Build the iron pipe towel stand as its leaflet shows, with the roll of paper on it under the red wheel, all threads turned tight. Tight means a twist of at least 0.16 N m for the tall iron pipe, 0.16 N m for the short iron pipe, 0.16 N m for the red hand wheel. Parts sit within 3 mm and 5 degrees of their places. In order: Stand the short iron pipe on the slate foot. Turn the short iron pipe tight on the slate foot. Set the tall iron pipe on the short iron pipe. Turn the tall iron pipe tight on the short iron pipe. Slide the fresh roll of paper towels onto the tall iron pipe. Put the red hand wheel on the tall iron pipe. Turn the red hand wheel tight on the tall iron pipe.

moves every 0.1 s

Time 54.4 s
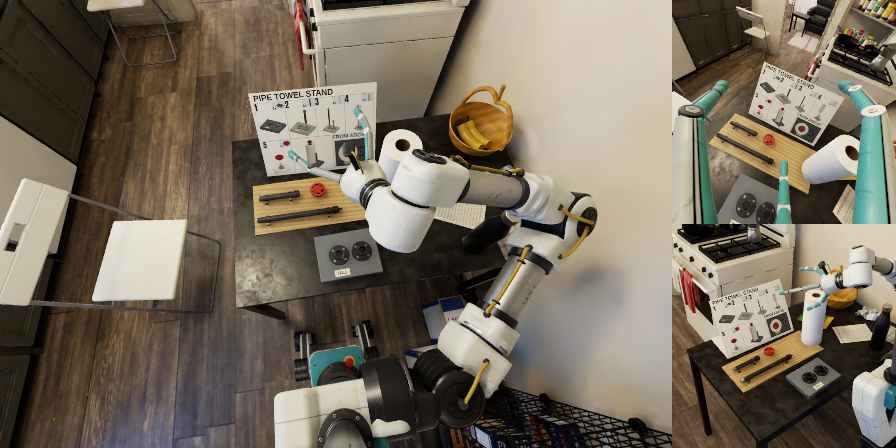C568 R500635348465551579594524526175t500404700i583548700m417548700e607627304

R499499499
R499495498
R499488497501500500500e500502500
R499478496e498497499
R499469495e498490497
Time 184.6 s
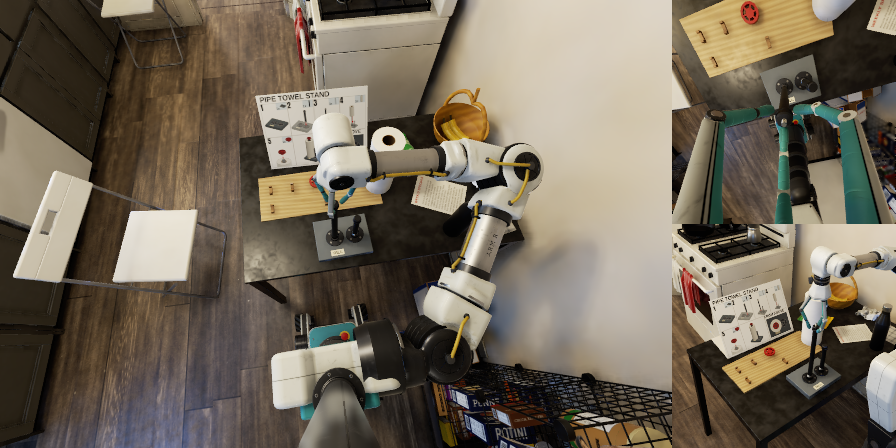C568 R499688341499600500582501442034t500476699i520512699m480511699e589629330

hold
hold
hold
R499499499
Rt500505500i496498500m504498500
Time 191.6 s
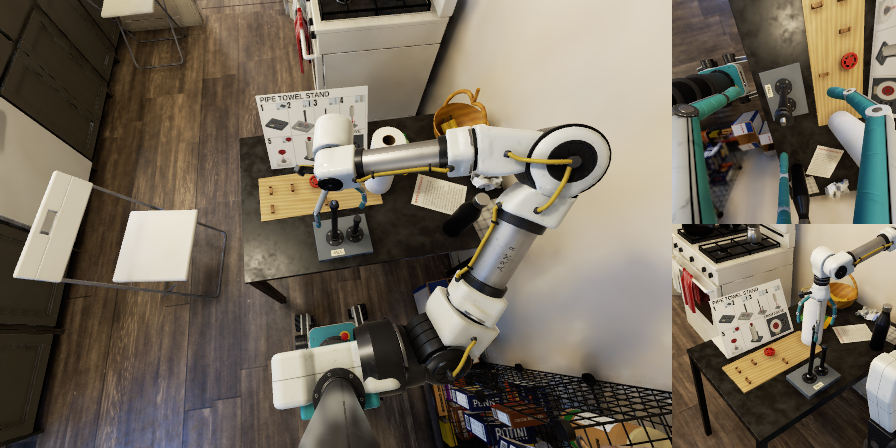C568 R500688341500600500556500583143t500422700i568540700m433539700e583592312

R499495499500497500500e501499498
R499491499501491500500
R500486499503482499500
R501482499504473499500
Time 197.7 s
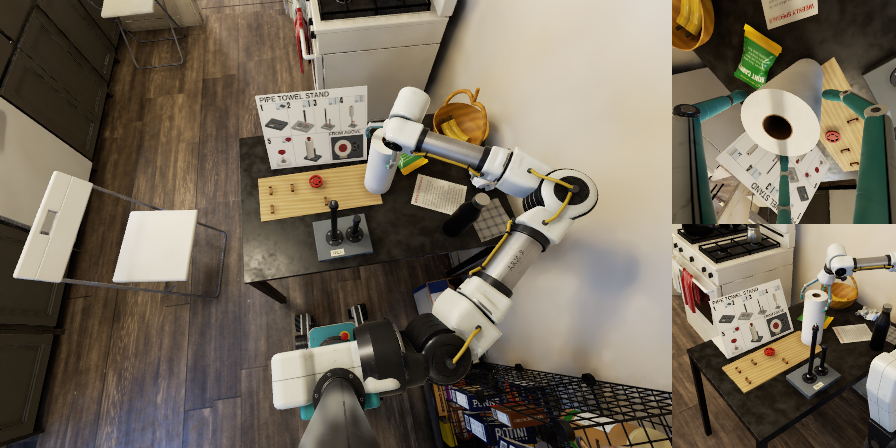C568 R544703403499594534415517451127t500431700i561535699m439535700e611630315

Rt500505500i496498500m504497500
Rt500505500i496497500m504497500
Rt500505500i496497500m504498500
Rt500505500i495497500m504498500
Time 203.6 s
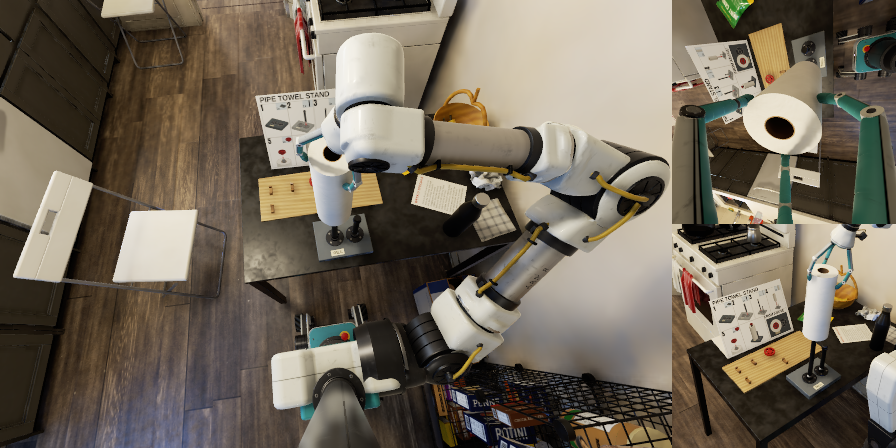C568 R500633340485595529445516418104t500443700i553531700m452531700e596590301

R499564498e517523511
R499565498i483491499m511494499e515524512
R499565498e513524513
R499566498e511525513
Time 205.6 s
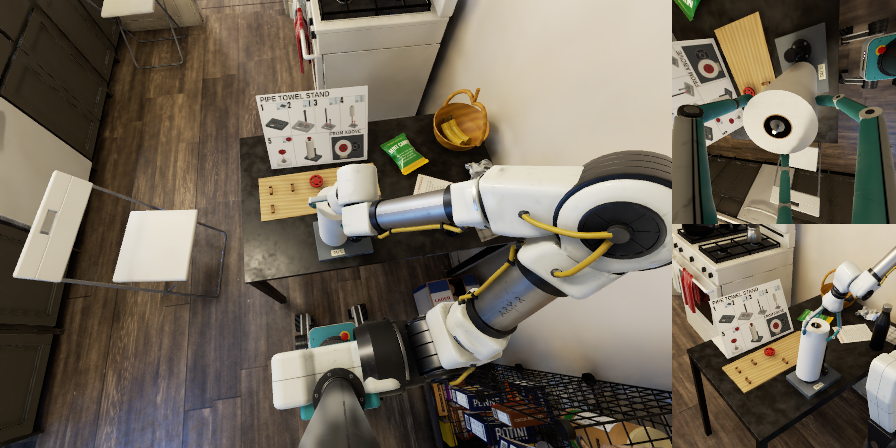C568 R500691340484595528445515418102t500443699i549531700m451530700e572566279

hold
hold
R498502498499500499500t501510500i488490500m509492500e502504509
R498505498498500498500e504508516
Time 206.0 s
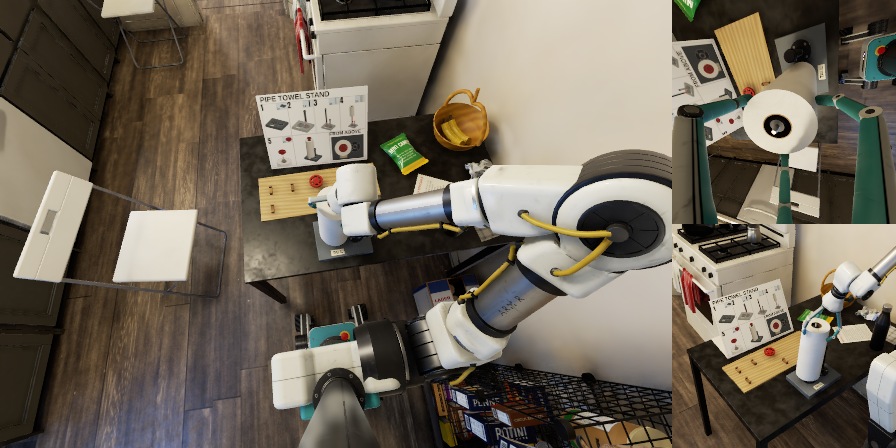C568 R500692340485595528445515418102t500442699i549530700m452530699e572566280

R498509498497500498500e505510520
R498510499e505510518
R499510498e505508514
R500511497t501511500i490490499e504508513
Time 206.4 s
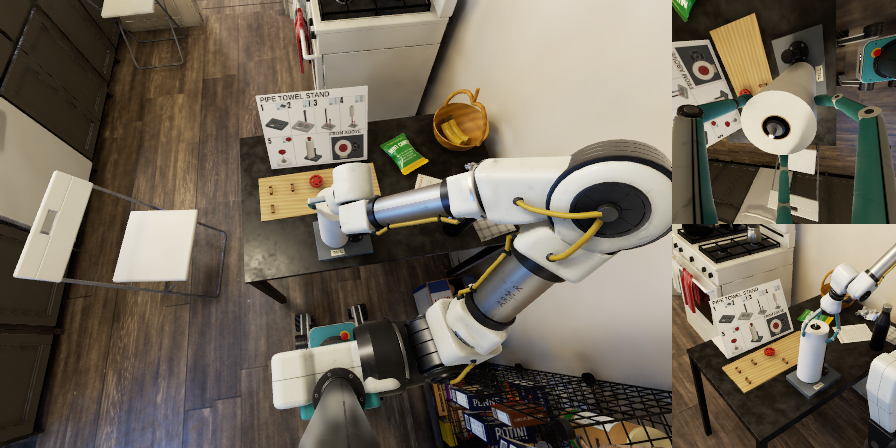C568 R500694340486596526445514418101t500442699i548529699m450528700e573569286

R500510498e503506510
Rt501511500i492492500
hold
Ri493495500m512492499
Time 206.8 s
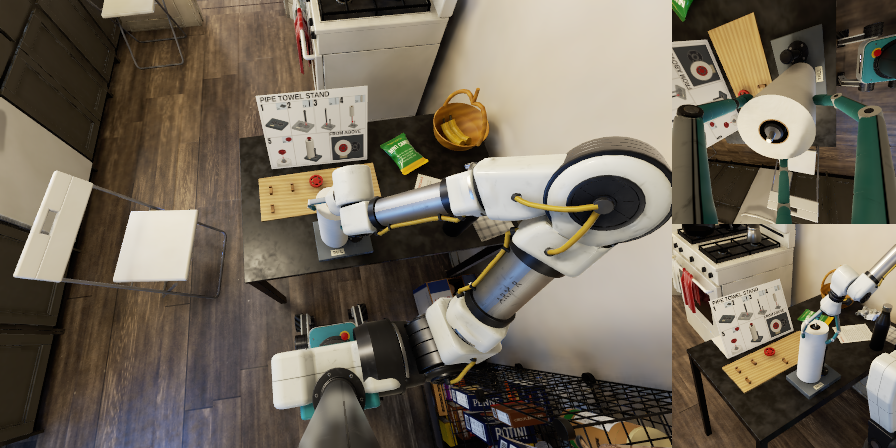C568 R499696340486596526445514418101t500442699i547527699m450529699e574570288

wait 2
R500498498e507503502
R500494497e510504501
R500494495e501496492
R500495493m511490500e488488481
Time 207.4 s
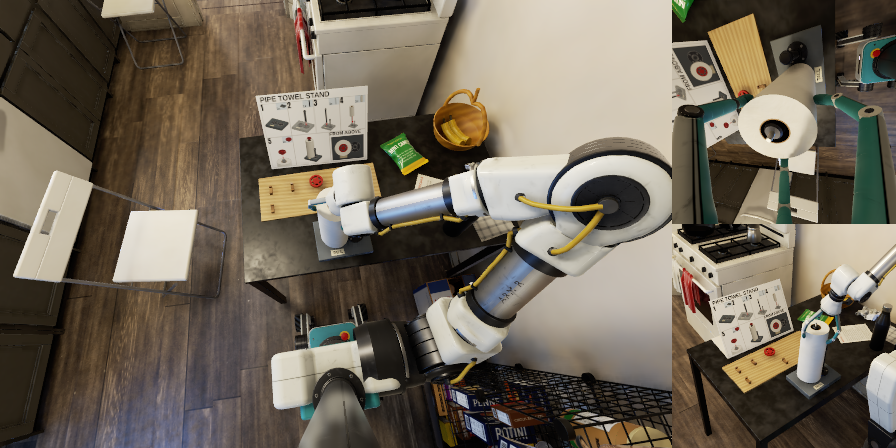C568 R500695339486596525445514418101t500443699i548528699m451529699e575570287

R500496493e484487480
R499498495e487491486
R499502497e479490487
R499506499e467487482
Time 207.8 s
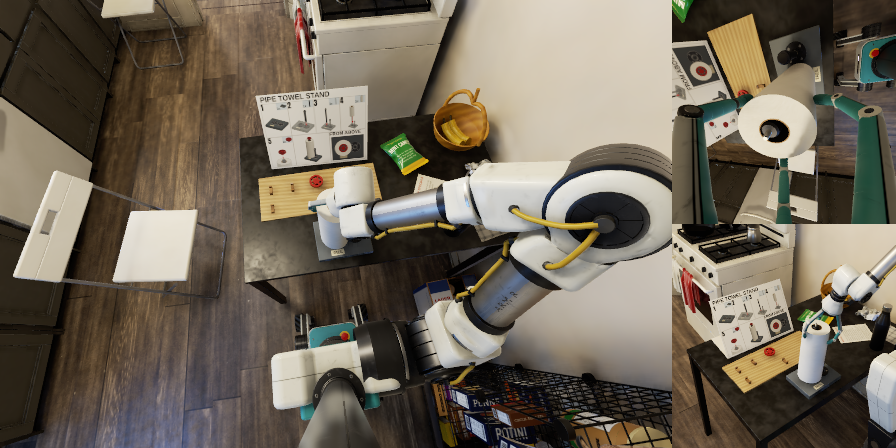C568 R500695338486596525445514418101t500442699i548528699m450528699e569566282

R499507498e463487483
R499507499e470493489
R499507500e485498500
R499506500500500499500e495502506
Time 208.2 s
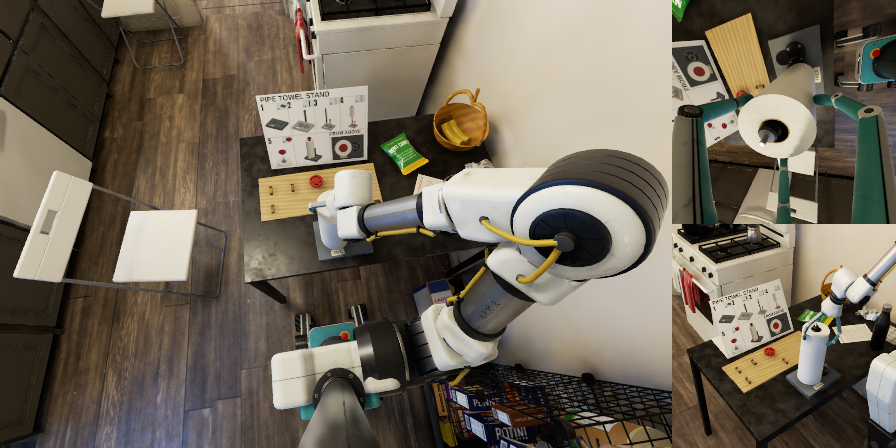C568 R500698338486596525445514418101t500442699i548527699m451528699e559562277

R499504499t500510500i492495500m510489499e501503508
R499501499e502502505
R499499499500500500500e502501502
Re501501501
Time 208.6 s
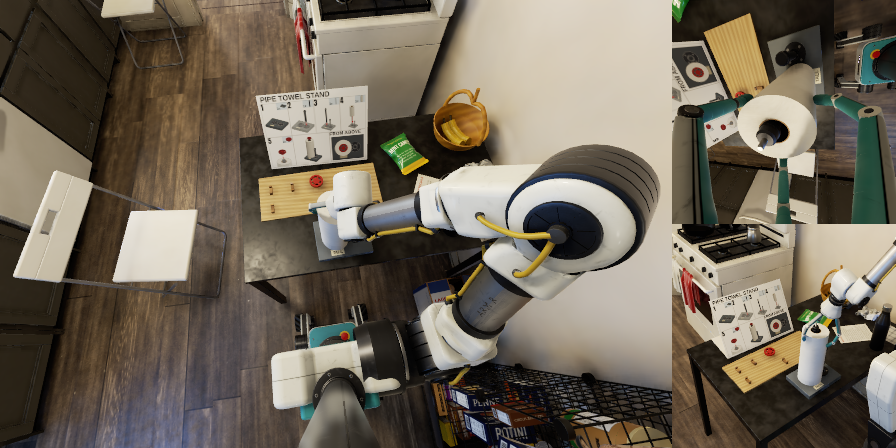C568 R500699338487596525445514418101t500442699i548528699m450528699e559563279

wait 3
Rt500505500i496498500m505495500
Rt500500499i500499500m500500501
Rt500499500i501500500m499500500
Rt500499500i502501500m499501500
Rt500498501i502501500m499501500
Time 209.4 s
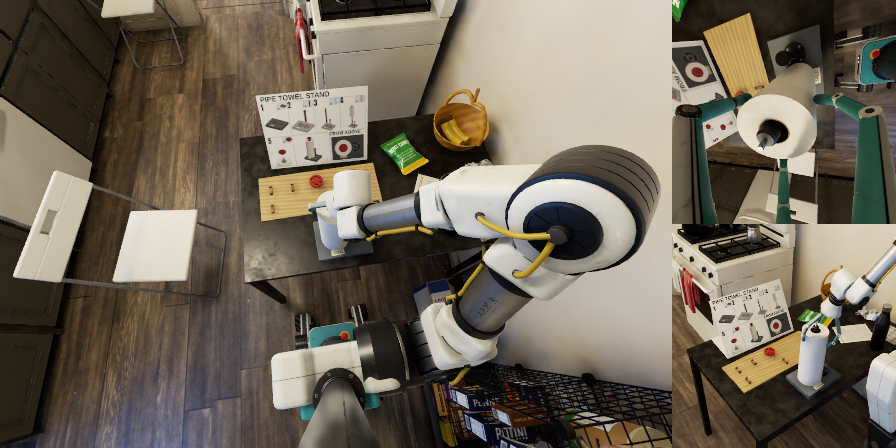C568 R500699338487596525445514417106t500439699i549529699m448529700e558563279

Rt500498500i503502500m498501500
Rt500492500i508505500m493504500
Rt500486500i512507500m490506500
Rt500490500
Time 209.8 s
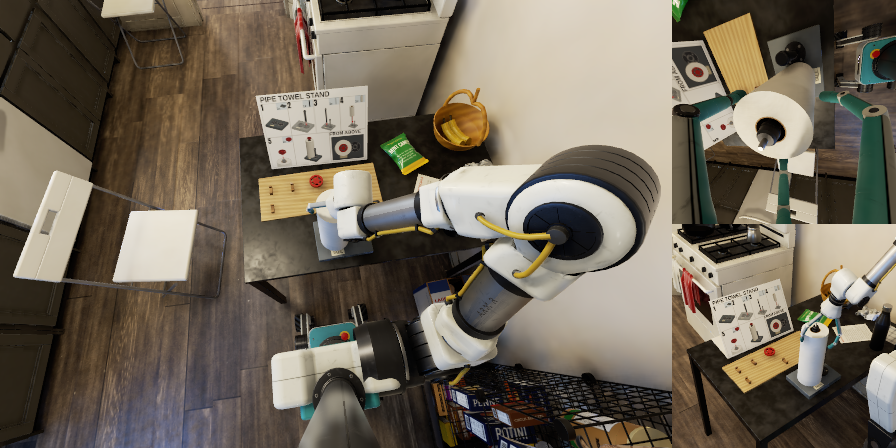C568 R500699338487596525445514418128t500427699i560535700m439534700e558563279

Rt500497500
hold
hold
Rt500501500
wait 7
R500497498e502500498
R500494498e504499496
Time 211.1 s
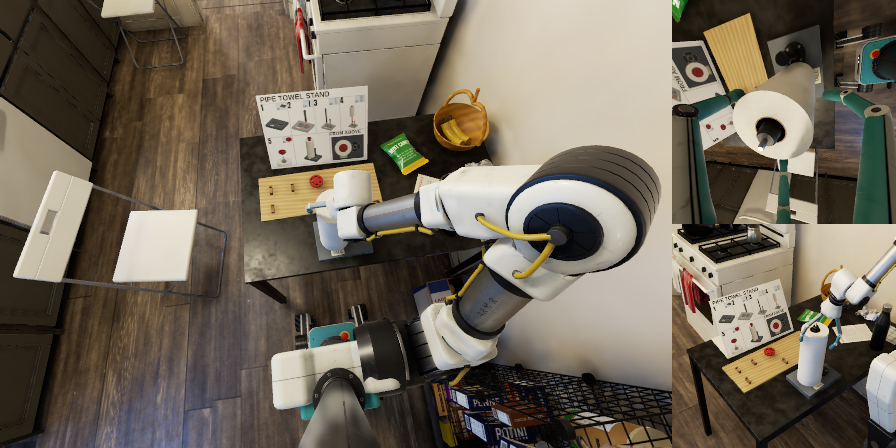C568 R500699338487596525445514418131t500428699i562536699m437535700e558563279

R500488498e513500496
R500482498e528504501
R501475499499498499500e546512511
R505470500496496497500e558521522
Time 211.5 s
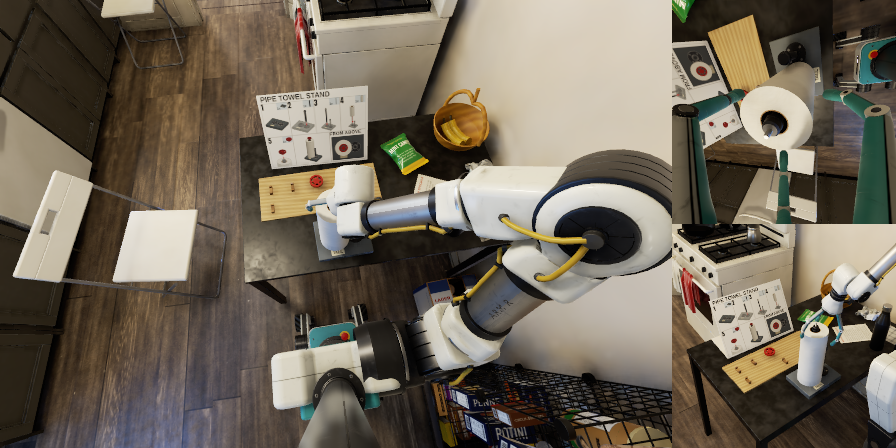C568 R501693338487596525446514417131t500428699i562536699m437535700e565564278

R511467503493494495500e563530530
R517467509493493494500e562536532
R520470518494492494500e555540534
R520476528496492495500e545542536
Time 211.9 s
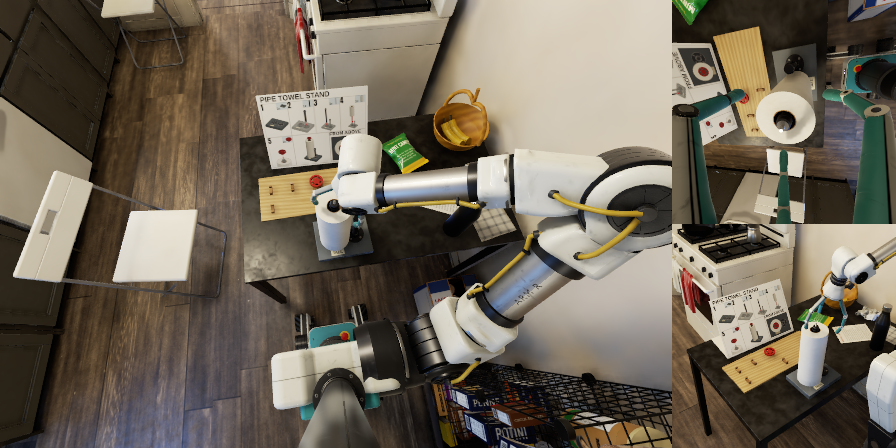C568 R506683341491598517454511412132t500428699i562536699m437536700e585574288

R515485540498493496500e532544543
R509495552498493497500e521549550
R501507561499493497500e508553557
R493519568499494497500
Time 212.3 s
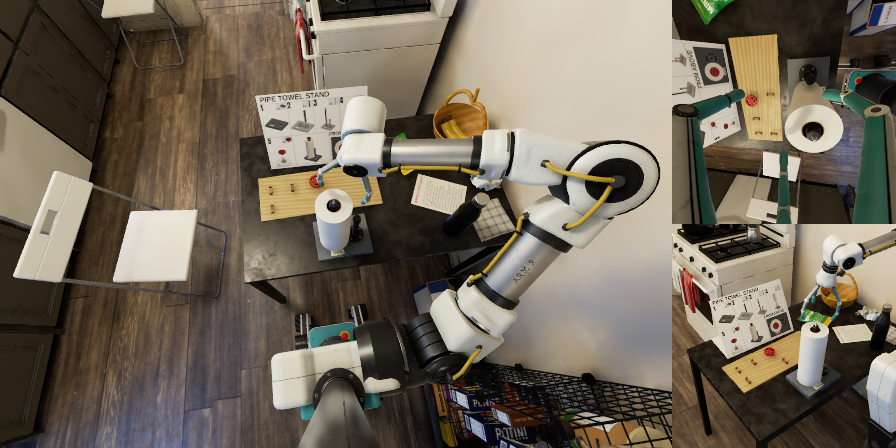C568 R509682358493599513462510408132t500428699i562536699m437536700e592589303

R486530568499494497500
R479538566499495498500e463530546
R474545561499495498500e457530544
R471550556498496498500e452533542
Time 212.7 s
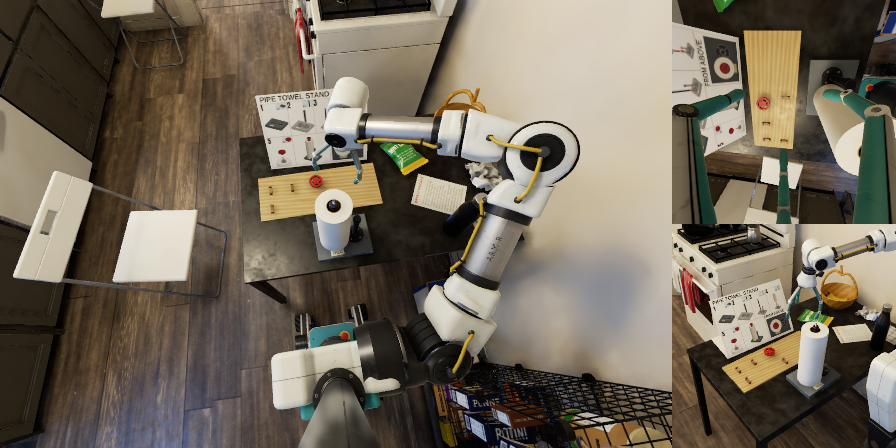C568 R503694379495599510468508406132t500428699i562536699m437536700e582600319

R468554551497497498500e449539541
R466558546497497498500e446543538
R464561541497497498500e445547534
R464563535497498498500e444551530
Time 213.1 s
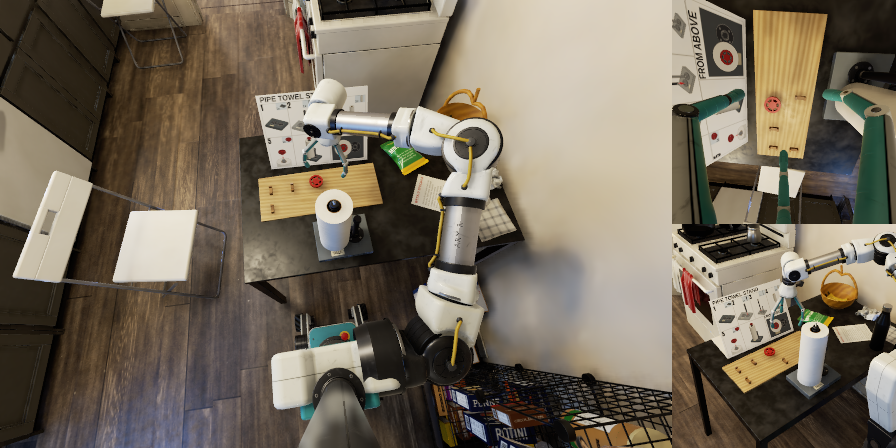C568 R493714394498600505471504404132t500428699i562536699m437536700e564613332

R464564529497498498500e444554525
R467564524498499499500
R471560518499499499500e454551514
R477553512499500499500e462544508
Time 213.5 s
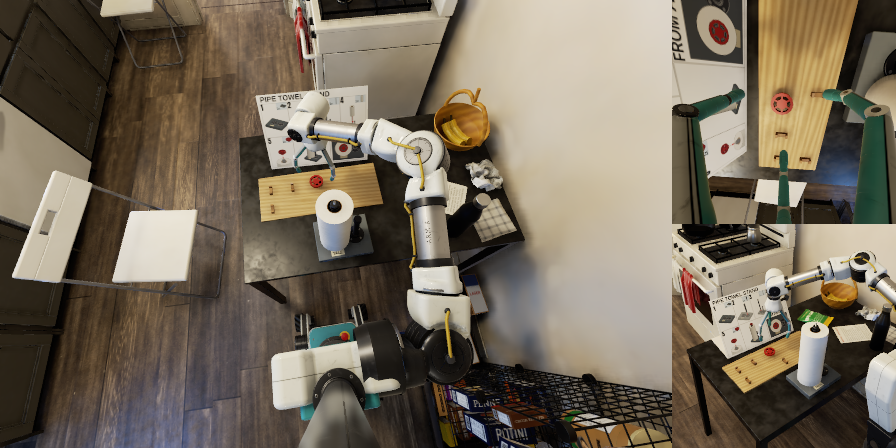C568 R483734402500600501472500404132t500428699i562536699m437536700e547631339

R484542506
R490532502
R495521501
hold
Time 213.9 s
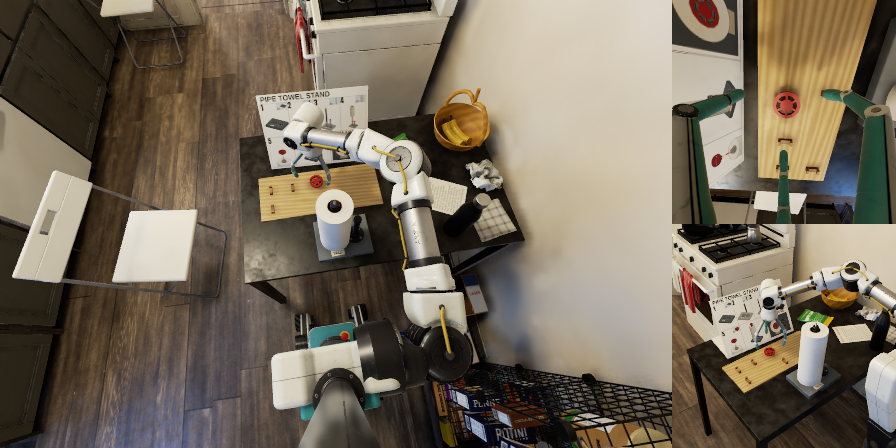C568 R480745403500600500472500404132t500428699i562536699m437536700e540640340

hold
hold
R499499498
hold
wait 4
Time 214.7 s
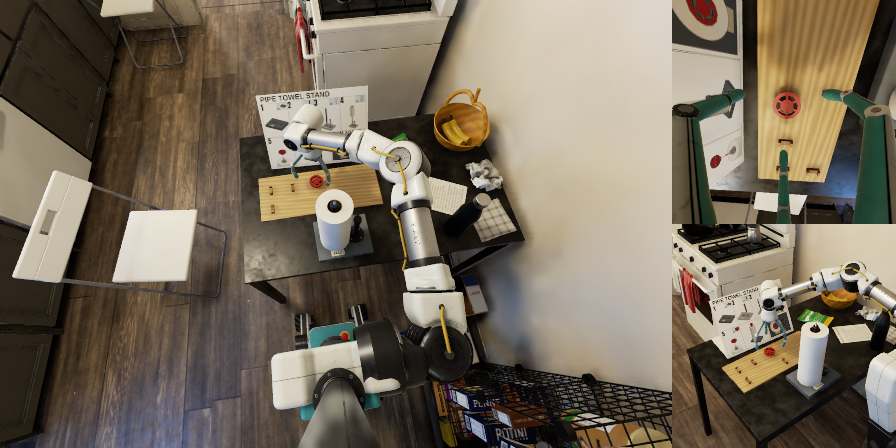C568 R480746403500600500472500404132t500428699i562536699m437536700e540641340

R500508497t500506500i495497500m504498500
R501517495t500512500i490494500m509495500
R502524494499499500500t500513500i490494500m510495500
R502525495t500513500i490494500m510495500e496516501
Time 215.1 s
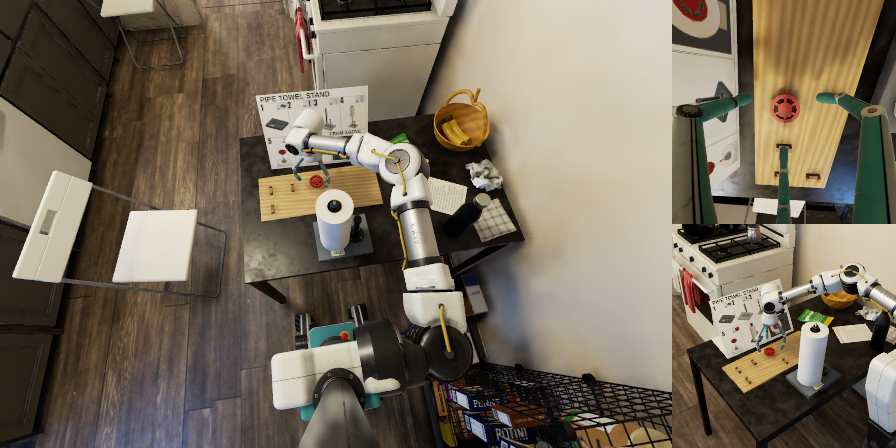C568 R481751402500600500473500404108t500441699i552530699m446531700e540643341

R501522496t500513500i489494500m510495500
R499519498t500511500i489494500m510494500
R499518498t500505500i496497500m509495500
R500516499t500503500i497498500m504498500
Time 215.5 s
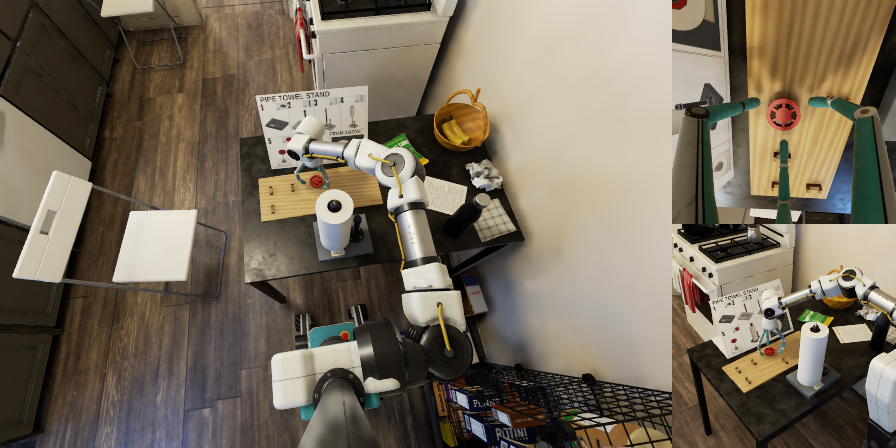C568 R481758402500600499473499404084t500452699i542524699m458524700e539647341

R500511499t500503500i497498500m502499500
Rt500509499i489494499m508495499
Rt500499500i499500500m501499500
Rt500497500
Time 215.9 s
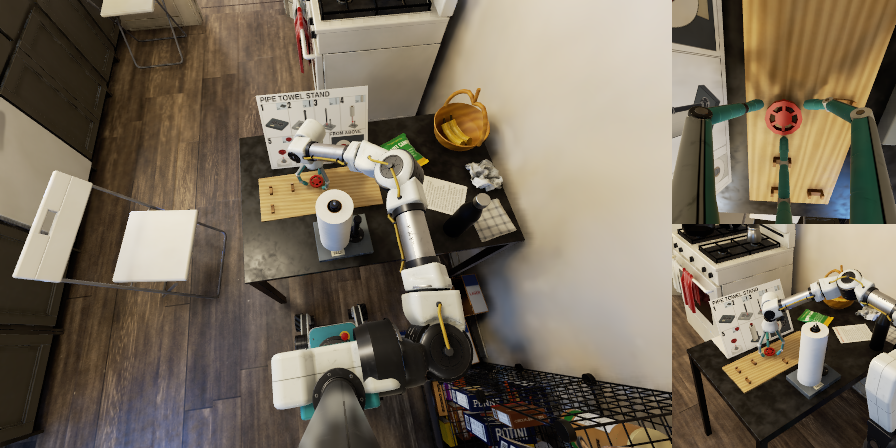C568 R481761402500600500473500404074t500456699i537521699m462522699e539650341

hold
Ri502501500
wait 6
R500498499
hold
hold
Rt500505500i496497500m504498500
hold
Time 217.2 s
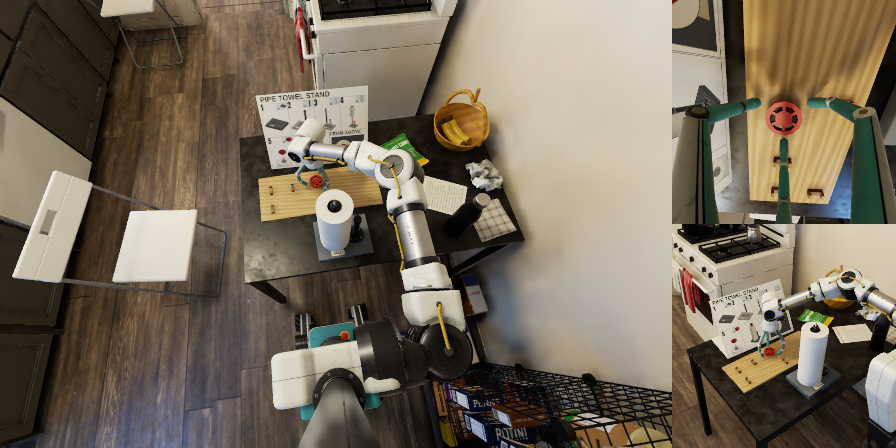C568 R481761402500600500473500404078t500455699i539523699m461523700e539649341

Rt500505500i496497500m504497499
Rt500505500i496498500m504497500
Ri496498500m504498500
Rt500505500i496498500m504498500
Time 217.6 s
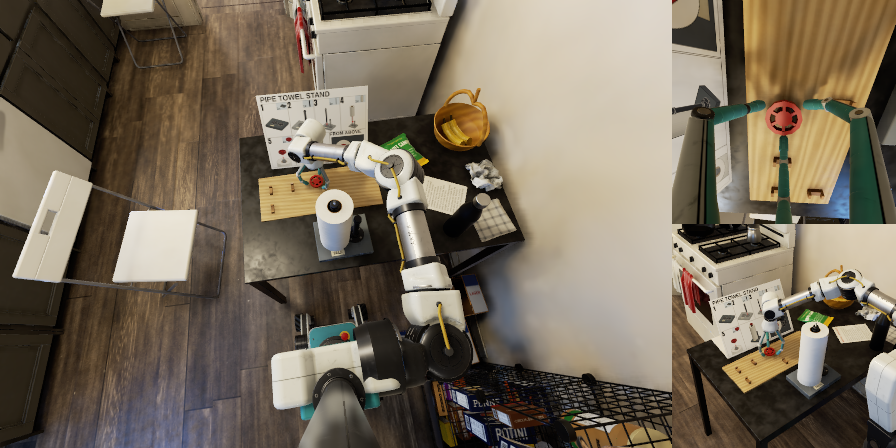C568 R481761402500600500473500404065t500462699i534519699m466519699e539649341

Rt500504500i496498500m504498500
Rt500504500i496498500m504498500
Rt500504500i496498500m504498500
Rt500504500i496498500m501500500
Rt500499500i499500500
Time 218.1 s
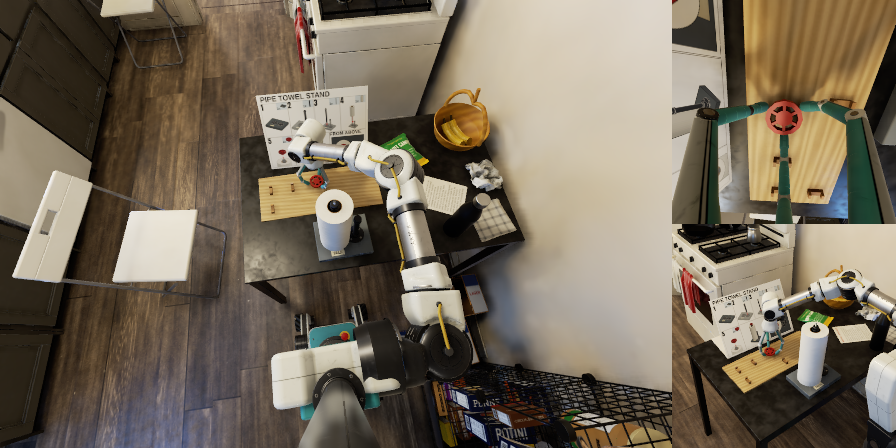C568 R481761402500600500473500404056t500467699i529517700m470518700e539649341

Rt500505499i492495498m508495498
Rt500512497i485491496m517489496
Rt500518496i479487494m523486494
R500497499
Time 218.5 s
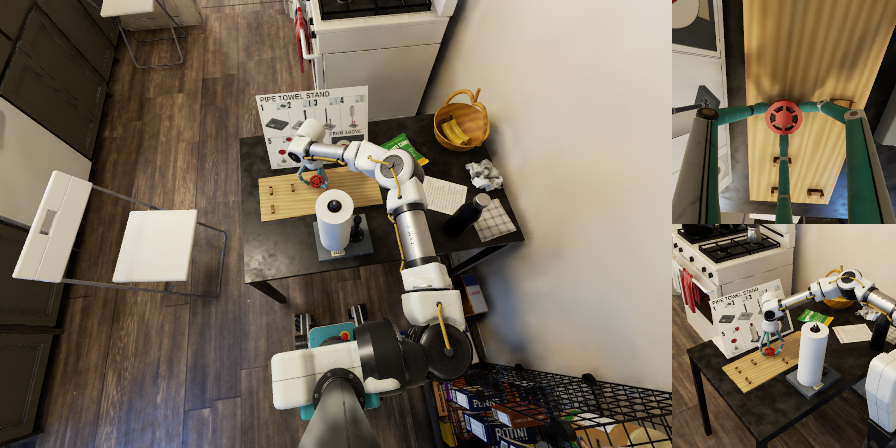C568 R481761402500600500473500404052t500468699i528516699m471517699e539649341

R500492499m521488494
R500484499
R499473498501497500500e505484499
R500460494501493500500e510475499
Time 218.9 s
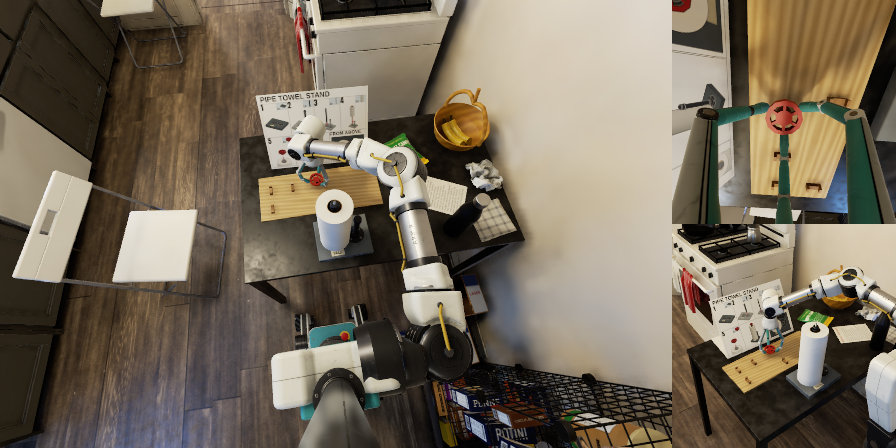C568 R481756402500600500474500403052t500468699i528516699m472517699e540647341

R502448489501488501500e518463497
R503437480502483501500
R503430471503480501500
R500426464504478501500e536448487
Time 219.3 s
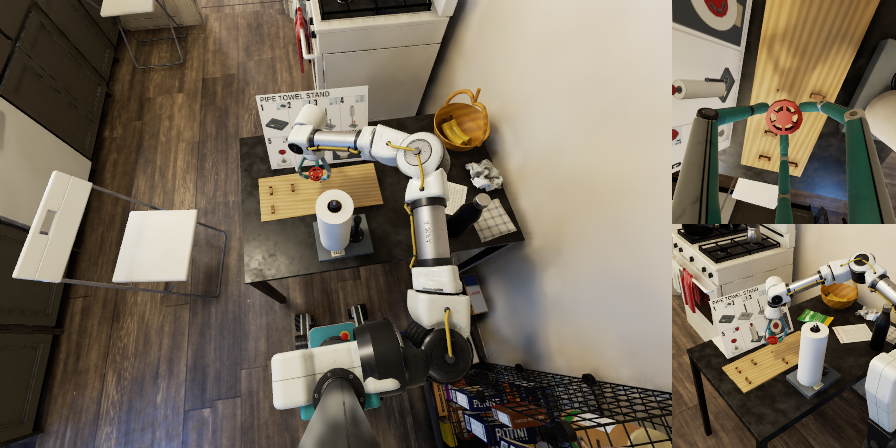C568 R482736396498600503493503400052t500468699i528516699m472517699e548632339

R498424460505478501500e533448484
R496424459504479501500e528450481
R495425458504480500500e525455480
R494425458503481500500e521459479
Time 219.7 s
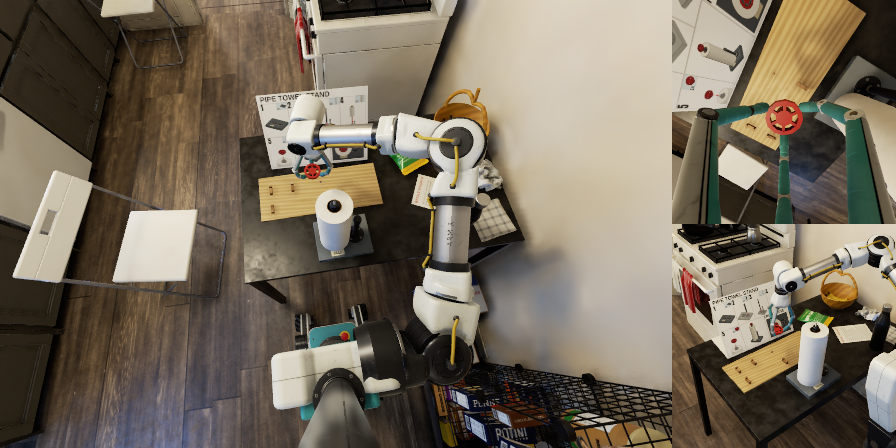C568 R481711384496600508516509402052t500468699i528516699m472517699e559615333

R494425458502482499500e518463479
R496426456501482499500e516465478
R498427455500482498500e516468478
R502430451499482498500e517470477
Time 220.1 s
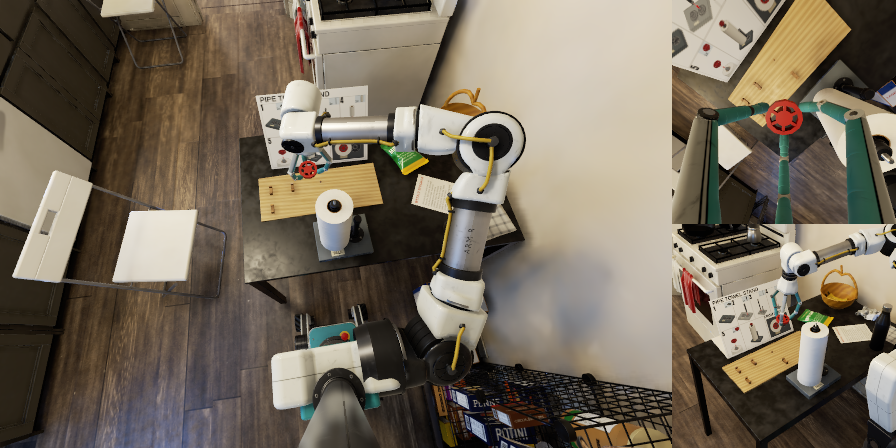C568 R479687370495599509536510407052t500468699i528516699m472517699e565602326

R506434448498482497500e518473477
R512443444497481497500e521478478
R518455443496481496500e525483480
R524469444496482496500e528490483
